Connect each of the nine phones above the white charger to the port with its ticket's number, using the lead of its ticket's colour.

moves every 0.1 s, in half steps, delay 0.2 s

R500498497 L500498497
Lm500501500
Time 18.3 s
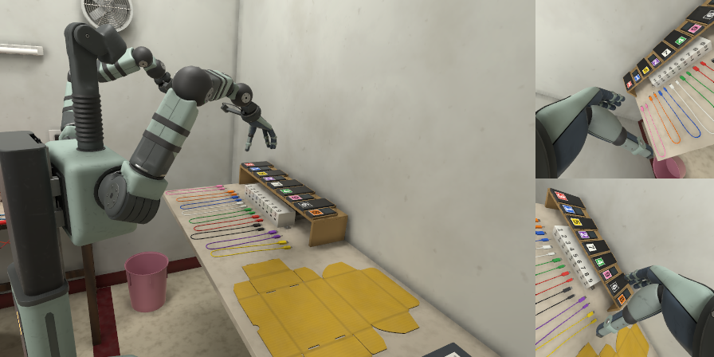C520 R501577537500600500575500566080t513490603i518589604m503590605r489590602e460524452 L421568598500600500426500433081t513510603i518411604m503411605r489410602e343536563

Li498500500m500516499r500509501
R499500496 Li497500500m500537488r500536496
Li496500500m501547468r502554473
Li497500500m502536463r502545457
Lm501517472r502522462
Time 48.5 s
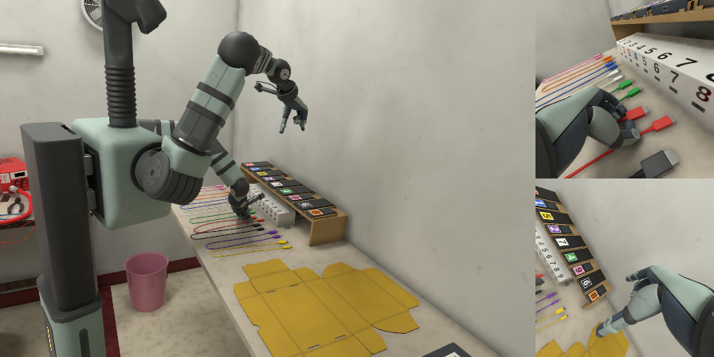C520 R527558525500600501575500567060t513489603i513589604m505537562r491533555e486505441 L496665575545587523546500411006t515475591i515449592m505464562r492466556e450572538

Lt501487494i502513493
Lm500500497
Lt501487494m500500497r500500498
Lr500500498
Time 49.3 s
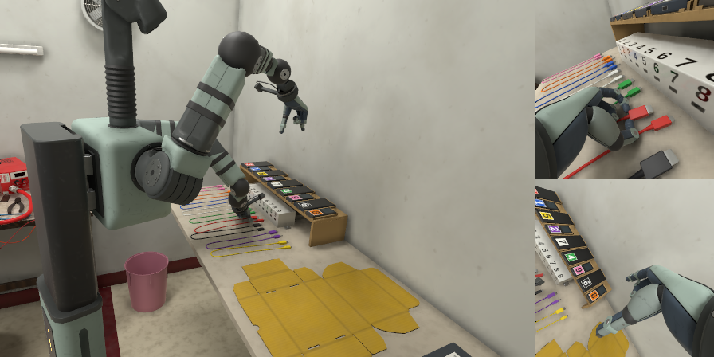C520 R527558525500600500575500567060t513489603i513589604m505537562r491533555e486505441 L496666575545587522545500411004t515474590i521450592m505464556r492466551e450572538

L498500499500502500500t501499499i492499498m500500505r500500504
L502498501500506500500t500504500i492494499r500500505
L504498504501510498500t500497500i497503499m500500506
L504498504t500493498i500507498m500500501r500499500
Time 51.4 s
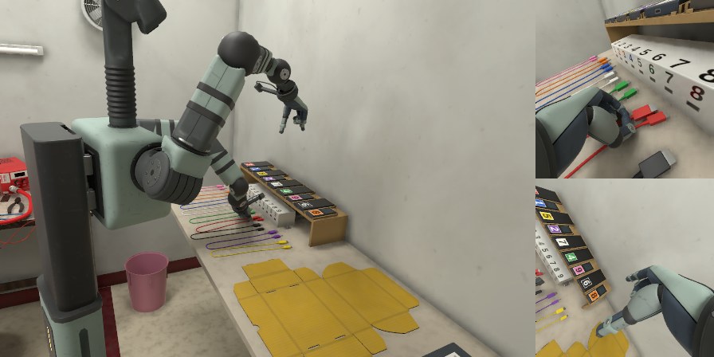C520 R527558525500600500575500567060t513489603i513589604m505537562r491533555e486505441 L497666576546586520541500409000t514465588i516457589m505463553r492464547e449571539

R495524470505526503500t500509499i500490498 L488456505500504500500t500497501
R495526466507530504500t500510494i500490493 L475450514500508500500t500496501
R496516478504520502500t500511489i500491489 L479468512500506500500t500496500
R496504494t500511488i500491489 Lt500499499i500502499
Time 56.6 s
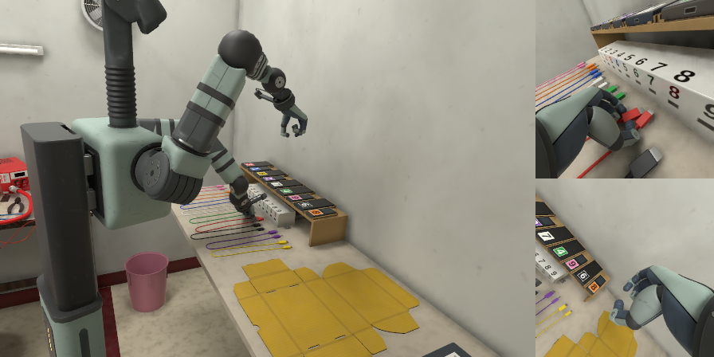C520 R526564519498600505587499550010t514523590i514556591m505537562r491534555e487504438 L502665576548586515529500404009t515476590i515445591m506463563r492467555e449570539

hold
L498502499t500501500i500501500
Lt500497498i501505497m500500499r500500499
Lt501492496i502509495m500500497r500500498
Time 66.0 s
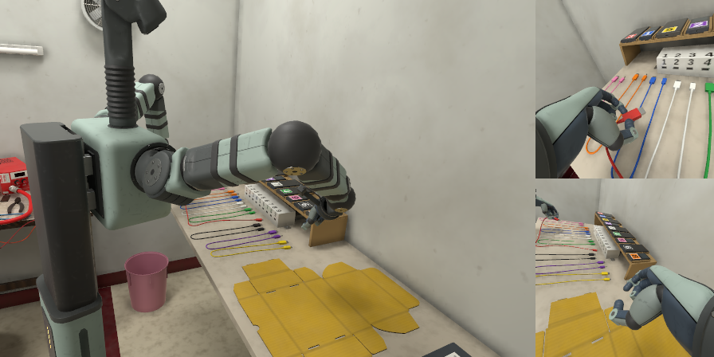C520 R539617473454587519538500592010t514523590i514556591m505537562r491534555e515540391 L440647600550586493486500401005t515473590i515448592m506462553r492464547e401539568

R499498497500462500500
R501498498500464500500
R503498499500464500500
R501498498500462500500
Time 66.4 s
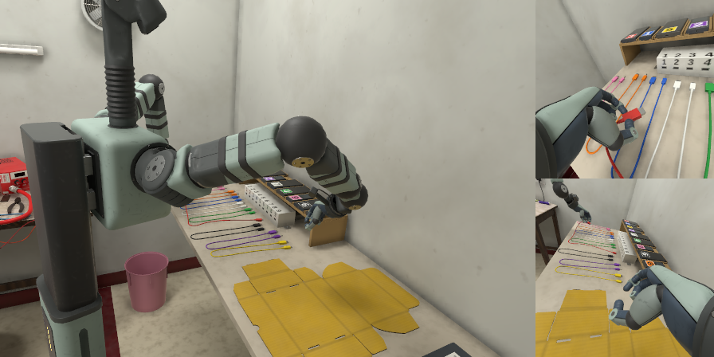C520 R539616472450587503507500600010t514523590i514556591m505537562r491534555e519539399 L440647600550586493486500401005t514473590i515448592m506462553r492464547e401539568

R501498498501462498500
R502498501501462498500
R500498500500462500500
R501500498500464500500
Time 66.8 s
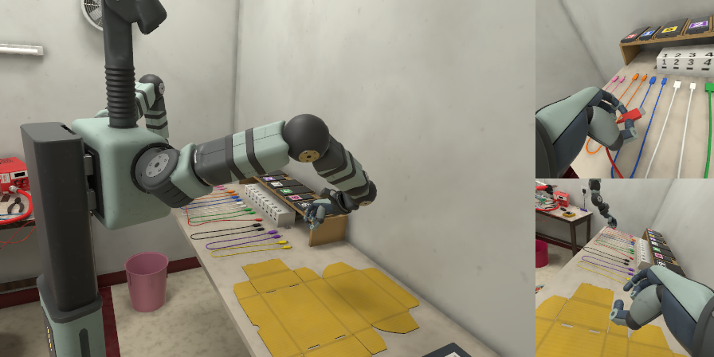C520 R540616472452587489478500598010t514523590i514556591m505537562r491534555e522540410 L440647600550586493486500401005t514473590i515448592m506462553r492464547e401539568

R501500498500464500500
R500498500500462500500
R500498500500462500500
R500498500500464500500
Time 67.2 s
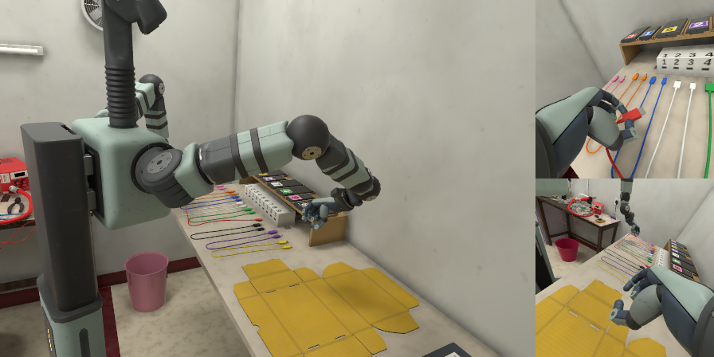C520 R541617471457587476451500587010t514523590i514556591m505537562r491534555e524541420 L440647600550586493486500401005t514473590i515448592m506462553r492464547e401539568

R500498500500464500500
R500500500500462500500
R496498498500500500500
hold
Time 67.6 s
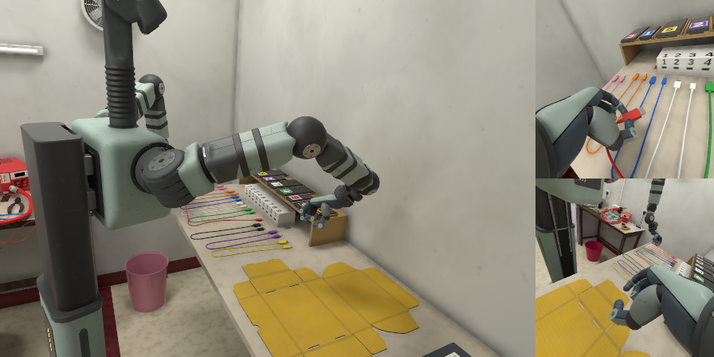C520 R541616472465587464428500570010t514523590i514556591m505537562r491534555e525544430 L440647600550586493486500401005t514473590i515448592m506462553r492464547e401539568

Lt502488494
hold
R500500500
hold
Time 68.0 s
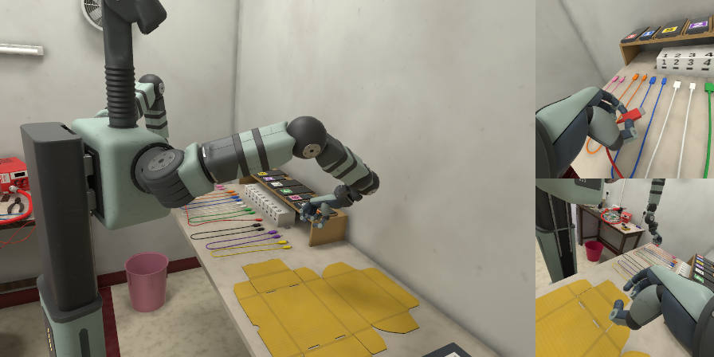C520 R541616471464587466431500572010t514523590i514556591m505537562r491534555e525544430 L440647600550586493486500401005t515473590i515448592m506462553r492464547e401539568

hold
hold
hold
hold
hold
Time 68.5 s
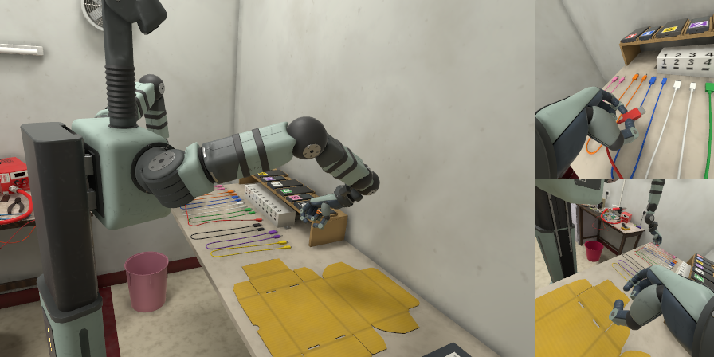C520 R541616472464587466431500572010t514523590i514556591m505537562r491534555e525544430 L440647600550586493486500401005t515473590i515448592m506462553r492464547e401539568

hold
R497498496500498500500 L497498496
R501498494500484500500 L496498485
R496498498500500500500 L498498499
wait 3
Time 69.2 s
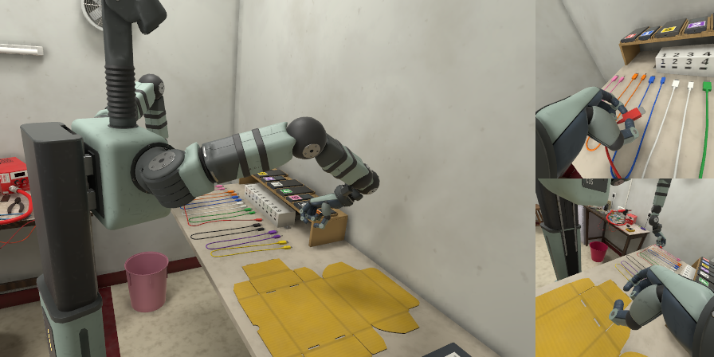C520 R541616471465587464429500570010t514523590i514556591m505537562r491534555e525544431 L440647599550586493486500401005t515473590i515448592m506462553r492464547e401539568

hold
hold
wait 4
R508500497500486500500e500510527 L498498499500512500500
R517500497500470500500 L498498499500524500500
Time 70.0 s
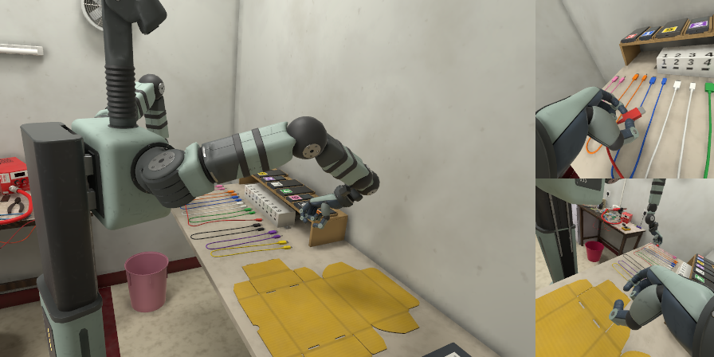C520 R541616471464587465431500572010t514523590i514556591m505537562r491534555e525544430 L440647600550586493486500401005t515473590i515448592m506462553r492464547e401539568

R520498501500466500500 L497500501500528500500
R521498497501466498500 L498500499500528500500
R522498496501464498500 L498498499501528498500
R521498495500464500500 L499496497501530498500
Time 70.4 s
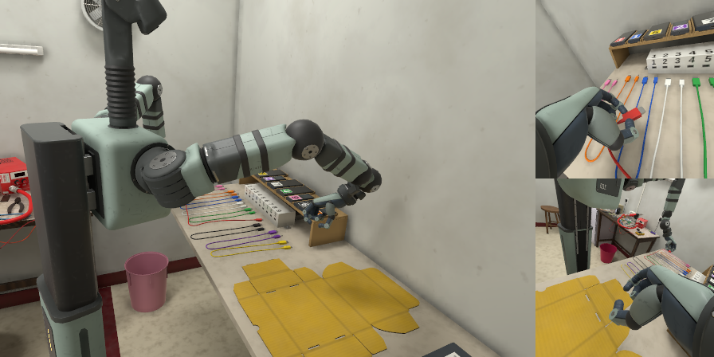C520 R545616471470586460419500559010t514523590i514556591m505537562r491534555e524547438 L440647600548587486472500404005t515473590i515448592m506462553r492464547e398540569

R520498496500464500500 L498498499500530500500
R520500496500464500500 L498498499500526500500
R521500495500466500500 L499498497500516500500
R521500495500466500500
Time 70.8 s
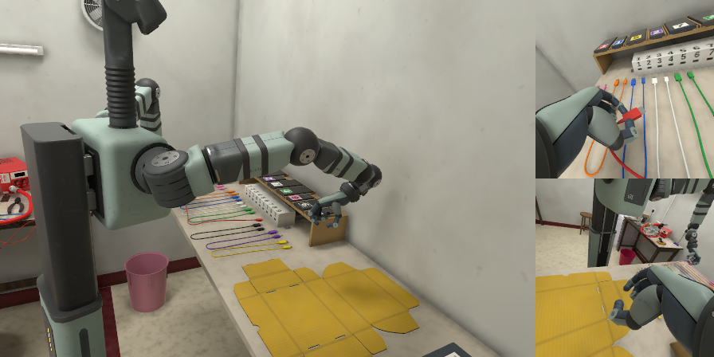C520 R551616471484587453405500532010t514523590i514556591m505537562r491534555e524553446 L439647599543587475449500414005t515473590i515449592m506462553r492464547e396543571

R520500492500466500500e487524538 L499498497
R521500490500466500500e480514544
R518496491501464498500e484508537
R516496490501464498500e489510526
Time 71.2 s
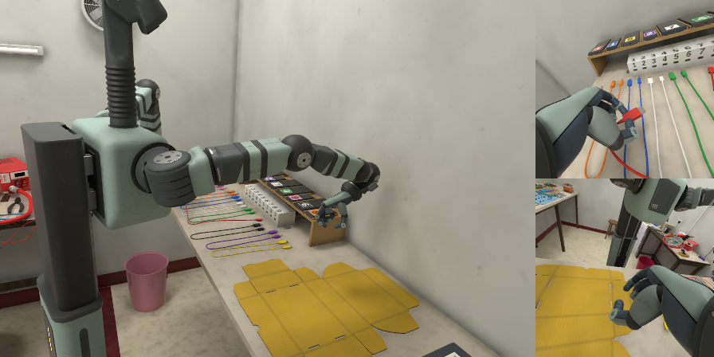C520 R556617470497587450400499506010t514523590i514556591m505537562r491534555e522559453 L439646599542587473445500416005t515473590i515449592m506462553r492464547e396543571

R516498486500466500500e489506517
R514500480500466500500e494498513
R507500477500464500500
R497500474501464498500
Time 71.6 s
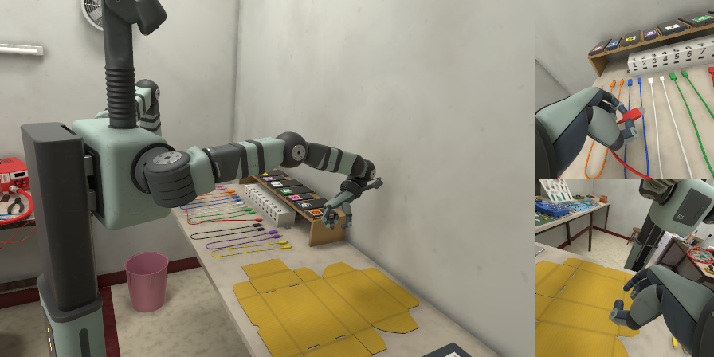C520 R561616468510587451402500479010t514523590i514556591m505537562r491534555e519559459 L439646599542587473446500416005t515473590i515449592m506462553r492464547e396543571

R488498474501466498500
R483498476500466500500
R481498475500466500500
R481498475500466500500
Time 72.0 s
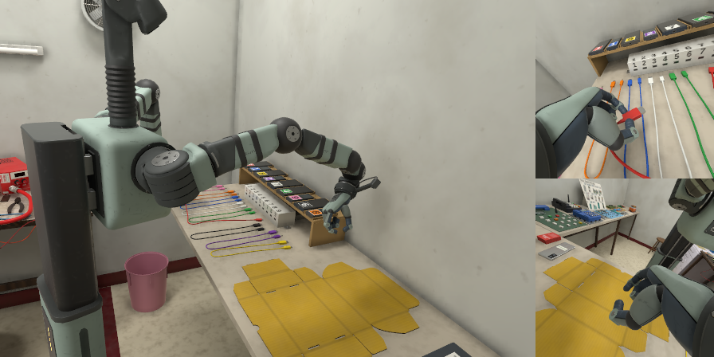C520 R561617463524587456412500453010t514523590i514556591m505537562r491534555e515551463 L439647599542587473446500416005t515473590i515449592m506462553r492464547e396543571

R482500473500466500500
R483498476500468500500
R489496486500480500500
hold
